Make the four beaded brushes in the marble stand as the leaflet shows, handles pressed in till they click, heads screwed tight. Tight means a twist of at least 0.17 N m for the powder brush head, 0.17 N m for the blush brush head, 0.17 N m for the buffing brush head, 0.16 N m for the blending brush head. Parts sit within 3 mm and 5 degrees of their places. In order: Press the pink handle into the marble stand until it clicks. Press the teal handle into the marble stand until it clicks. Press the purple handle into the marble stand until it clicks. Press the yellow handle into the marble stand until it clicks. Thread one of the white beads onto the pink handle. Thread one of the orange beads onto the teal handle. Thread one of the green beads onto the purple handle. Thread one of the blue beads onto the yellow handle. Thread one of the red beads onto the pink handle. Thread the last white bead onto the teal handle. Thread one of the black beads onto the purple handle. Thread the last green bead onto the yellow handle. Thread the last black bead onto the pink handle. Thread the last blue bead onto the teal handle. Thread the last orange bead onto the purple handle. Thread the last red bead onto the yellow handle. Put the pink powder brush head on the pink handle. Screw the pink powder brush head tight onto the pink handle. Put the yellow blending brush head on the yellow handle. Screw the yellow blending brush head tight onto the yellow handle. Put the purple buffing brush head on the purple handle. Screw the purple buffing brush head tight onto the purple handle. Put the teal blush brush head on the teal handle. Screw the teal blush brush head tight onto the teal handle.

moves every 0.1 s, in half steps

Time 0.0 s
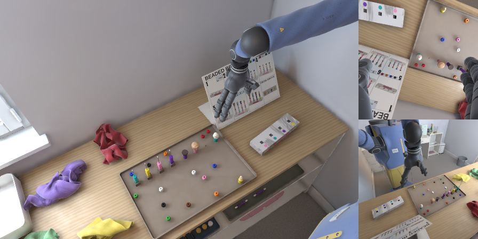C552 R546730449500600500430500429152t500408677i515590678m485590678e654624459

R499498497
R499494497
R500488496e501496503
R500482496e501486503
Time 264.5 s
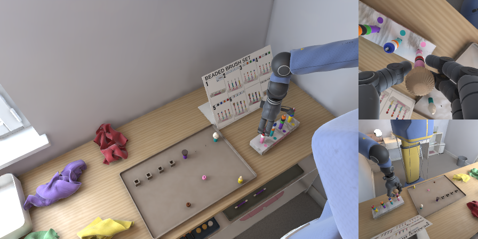C552 R586776451500600500464500407021t500477677i515521678m485521678e680643428

R496496498501404498500
R497496496500402500500e499494502
R497496496500402500500
R497496496502404501500
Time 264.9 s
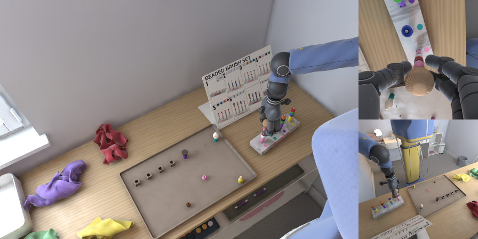C552 R585776452501600500536500407021t500477677i515521678m485521678e679642429

R498498495500406500500
R500498496500404500500e499494502
R497496496500404500500
R497496496500404500500
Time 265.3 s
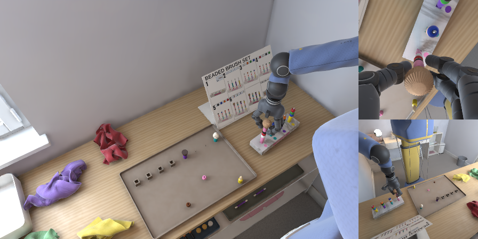C552 R585776451500600500589500454021t500477677i515521678m485521678e679641429

R500496496500404500500
R500496496502404501500
R500496496502404501500e499492502
R500498496500404500500t500503500i500497500m500497500
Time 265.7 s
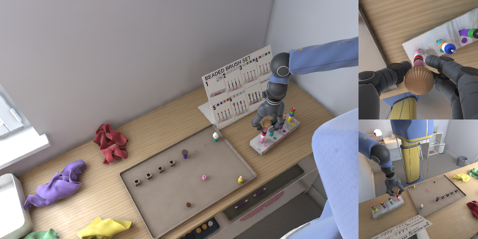C552 R585776451500600500597500526021t500477677i515521678m485521678e679641429

R500496496500404500500t500505500i500496500m500495500
R503498495501406498500t500505500i500496500
R502496496501434498500t500505500i500496500m500495500
R501496498500472500500t500499500i500496500m500496500
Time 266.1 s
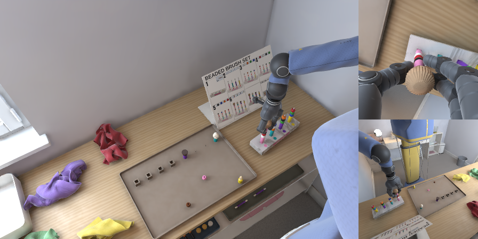C552 R585776450501600501562499578012t500482677i515517678m485516678e678641429

Rt500502499i500501500m500499500
R502498496t500511495i500495497m500494497
Rt500521491i500487495m500487494
Rt500529485i500480491m500480490
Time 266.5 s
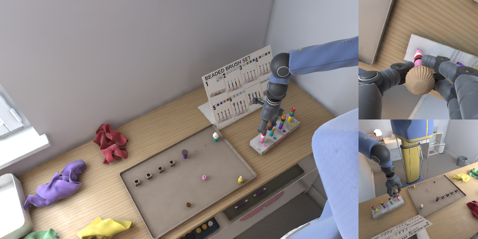C552 R585776450500600500560499580007t500484676i515514676m485512677e679641429

R501496498500502500500t500529484i500480491m500480490
R500496500500530500500t500528485m500481491
R500494500500570500500e499498502
R500494500500592500500
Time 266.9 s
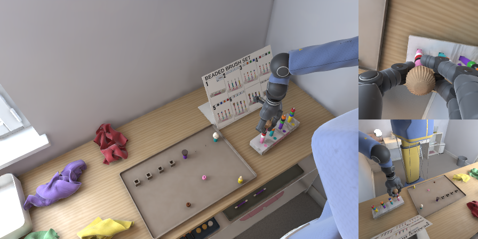C552 R585776450500600500578500563004t500485675i515513676m485511676e678641429

R500496500500596500500
R502494501500598500500
R502494501500598500500e503502499
R503494499501600498500
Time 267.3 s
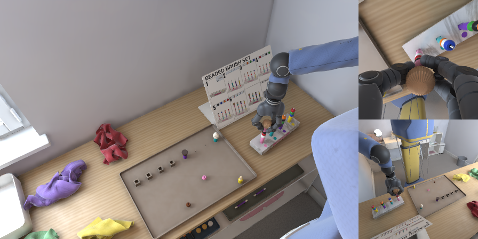C552 R585776451500600500600500496004t500485675i515513676m485511676e679641429

R503494499501600498500
R503494499500598500500
R503494499502598501500e505500498
R504494497500598500500t500527486i500482492m500483492
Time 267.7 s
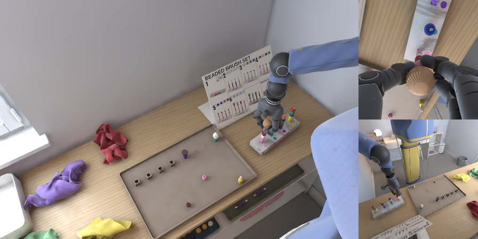C552 R585776451500600500571500430004t500485675i515513676m485511676e679642429

R504494497500598500500
R504494497500598500500
R504494497500598500500t500528485i500481491m500481491e503498499
R504494497500600500500
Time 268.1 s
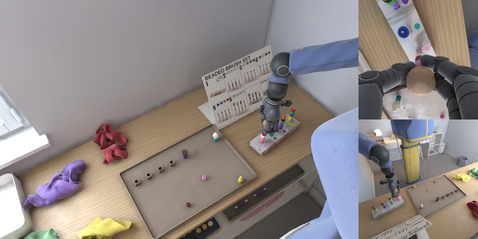C552 R585776451500600500506500400004t500485675i515513676m485511676e680643428

R502494496500598500500
R502494496500598500500
R502494496500598500500
R500494496500596500500e503500499
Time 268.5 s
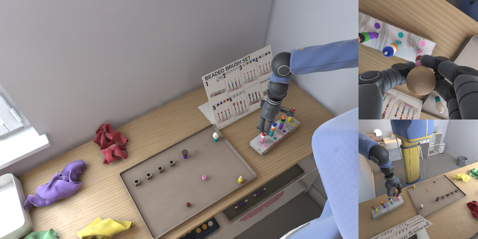C552 R586776451500600500437500423004t500485675i515513676m485511676e680644428

R500494496500596500500
R500494496500596500500
R498494495500596500500
R497494496500596500500e500502500
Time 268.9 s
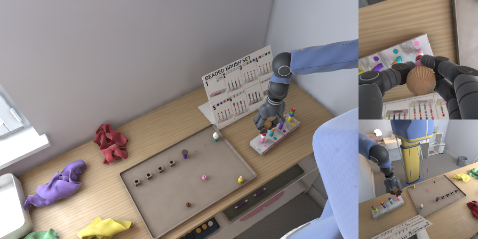C552 R586776451500600500401500484004t500485675i515513676m485511676e681644427

R497494496500594500500t500526486i500482492m500482492
R497494496500592500500t500528485i500481491m500481491
R497494496500592500500
R496494498502594501500e500500500
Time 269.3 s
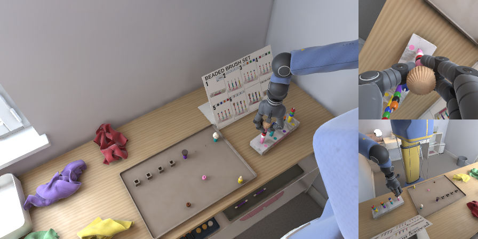C552 R586776450501600500415500552004t500485675i515513676m485511676e681645427

R496494498502592501500
R496494498500592500500
R499494497500594500500
R498494499500594500500e500500500
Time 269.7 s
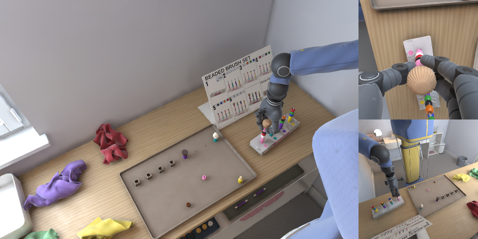C552 R586776450501600501468500595003t500486675i515513676m485511676e681646427

R498494499500572500500t500514494i500490496m500490496
R500494500500536500500t500499500i500499500m500500501
Rt500498500i500501500m500502500
Rt500498500i500503500m500503500
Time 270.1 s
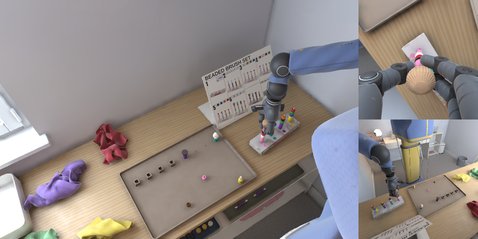C552 R585776450501600500500500600007t500483676i515512676m485513677e680645428

Rt500497499i500505500m500503499
R503496499502498501500i500505500m500503500
R501496498502476501500i500504500m500503500
R502496496500440500500i500503500
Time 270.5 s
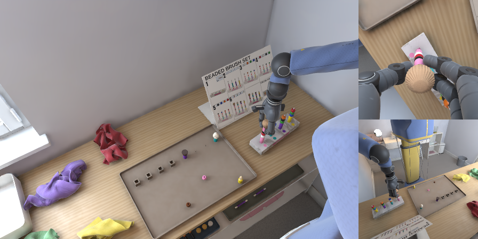C552 R586776451500600501493499600014t500480675i515517676m485516677e681645427

R501496498500416500500i500501500m500501500
R501498498500408500500e499492502
R501498498501410498500t500500502i500500502m500500502
R501494498501442498500t500502502i500499502m500498502
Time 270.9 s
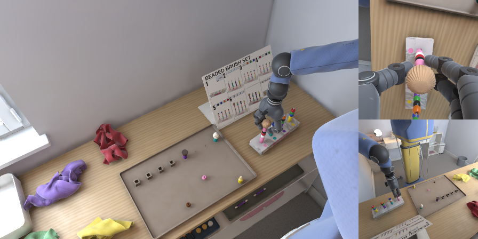C552 R586776451500600501433500575015t500480676i515519677m485517677e681644428

R502496496t500503501i500498501m500497501
R501498498t500505500i500495500m500494500
Rt500506500i500494500m500494500
Rt500501500i500500499m500494500
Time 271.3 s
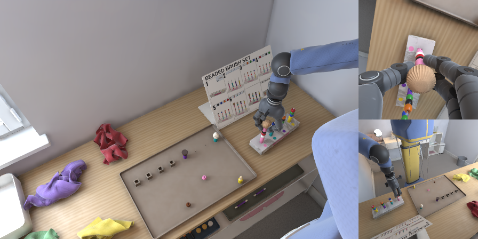C552 R586776451501600500427500568009t500484677i515517679m485513679e680644428

Rt500505498i500496498m500496498
Rt500517492i500486494m500488494
Rt500524488i500481492m500484491
Rt500522489m500485493
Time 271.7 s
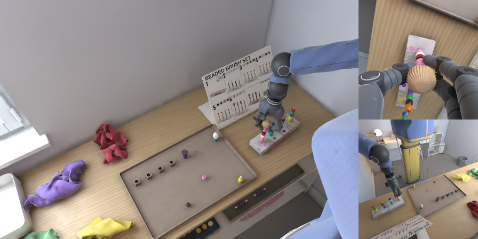C552 R586776451501600500427500568004t500486676i515516678m485508677e680644428

R499496497500506500500i500481493m500488495
R499494497500536500500m500489496
R497494496500574500500
R497496496502588501500t500524488i500479492m500487494
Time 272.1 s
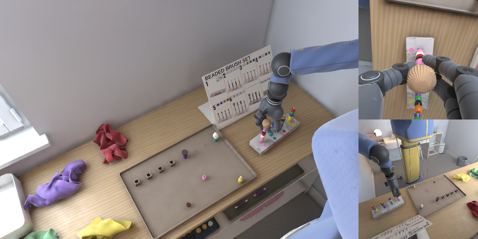C552 R586776451501600500441500581003t500486676i515515678m485507677e681645428

R496496498502584501500t500527486i500478490m500486493
R498496499500566500500t500530483i500476488m500485492e499496502
R498496499500548500500
R499494502500528500500i500476489m500491495
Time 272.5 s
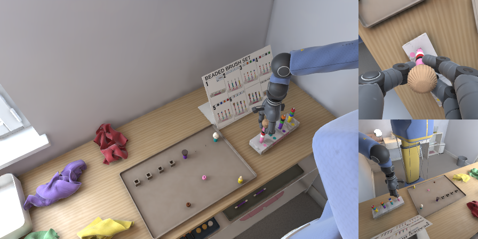C552 R585776450500600500495500600000t500487676i515516678m485500674e680645428

Rt500528484m500494497
hold
hold
Rt500521489i500482492m500496498
Rt500506497i500495498m500499499
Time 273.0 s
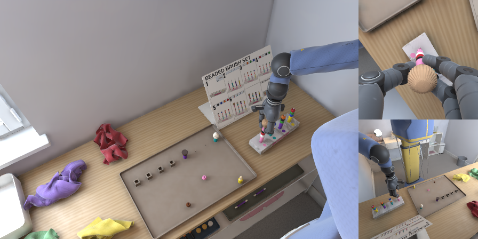C552 R585776450500600500500500600000t500487676i515516678m485501674e681645428

Rt500499500i500501500m500501500
Rt500498500i500502500m500502500
Rt500497500i500503500m500504500
Rt500496500i500504500m500506501
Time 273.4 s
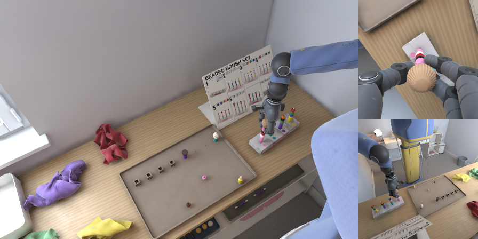C552 R586776451500600500500500600006t500483676i515519678m485503673e681645427

Rt500493500i500506500m500517503
Rt500495500i500506500m500519504
Ri500503500m500512503
Ri500498500
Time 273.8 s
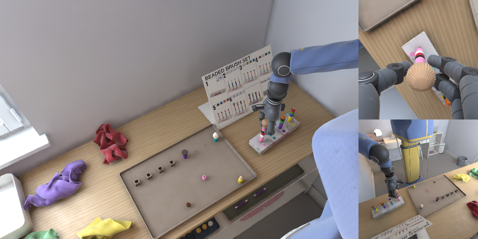C552 R586776451500600500501500600022t500477676i515525678m485520678e681645427

hold
Ri500497500
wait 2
Rt500494500i500505500m500506500
Rt500489500i500511500m500512500
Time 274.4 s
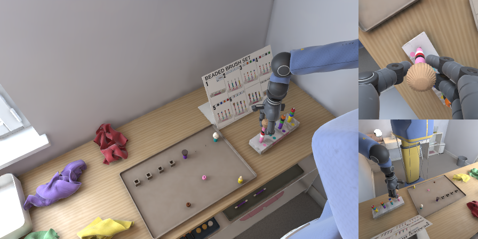C552 R586776451500600500500500600023t500476676i515522678m485522678e681645428

R499494497
Rt500494500
hold
hold
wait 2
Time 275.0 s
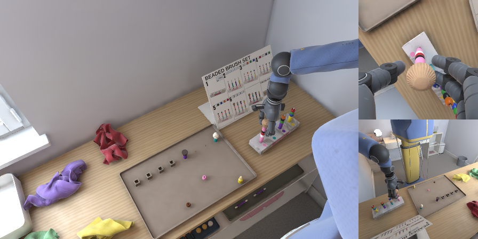C552 R586776451500600500500500600044t500466676i515532678m485532678e681645427

hold
R500494496
hold
hold
R499494497
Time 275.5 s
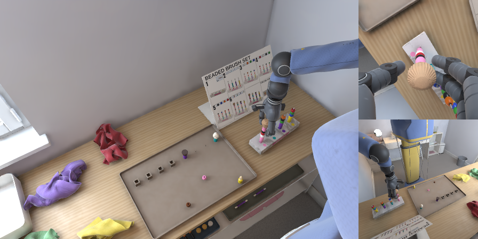C552 R586775451500600500500500600044t500466676i515532678m485532678e681645427

R499490497
R499478497
R501452498
R501426498t500504500i500495500m500495500
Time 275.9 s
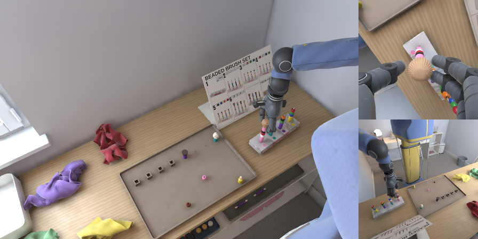C552 R586768451500600500501500600044t500466676i515532678m485532678e682644426

R499404493
R495400491501496498500t500504500i500495500
R489438481501484498500t500504500i500495500m500495500
R481484471498470499500t500504500
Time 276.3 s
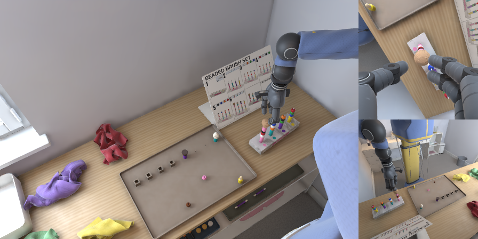C552 R584752448500600501492499600032t500472676i515525678m485526678e686641424

R477512464498462499500t500500501i500499500m500500501
R475520464499462497500t500508498i500493498m500494498e479500516
R475522459501462498500t500502500i500499500m500498500e479498516
R475520461500462500500t500507498i500494499m500494499
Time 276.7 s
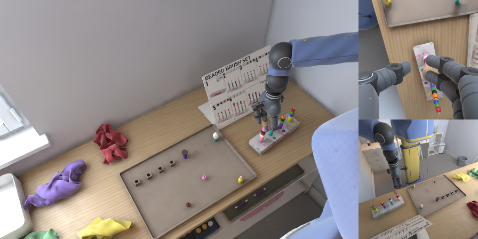C552 R579758441501600501464499593023t500476676i515522677m485523677e681641428

R477520460500462500500t500498501i500502501m500501501
R477520460499462502500t500498501
R476522462499462502500
R476522462500462500500
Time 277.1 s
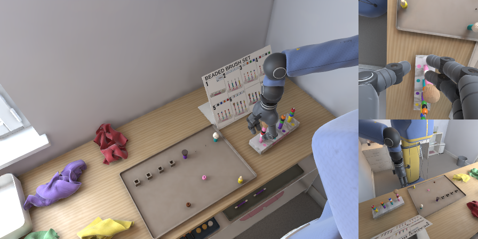C552 R574763433500600501439500579025t500475677i515523678m485523678e676642431

R475522459500462500500
R475522461500462500500
R476522462500462500500e475506515
R476520462500462500500e472504516
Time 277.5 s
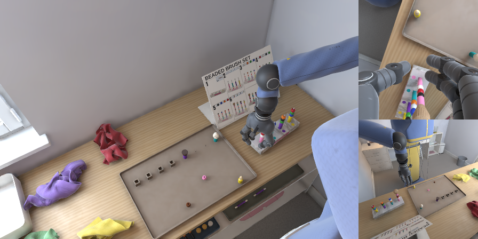C552 R569768425501600501418500558025t500475677i515523678m485523678e668644435

R476520462499462502500
R477522460499462502500
R476520462500464500500
R476520462500464500500
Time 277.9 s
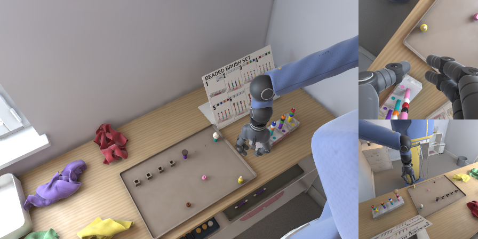C552 R563774417500600500405500532025t500475677i515523678m485523678e661647439

R476522462500462500500
R476522462500462500500
R476522462500462500500e466510515
R478522463501462503500
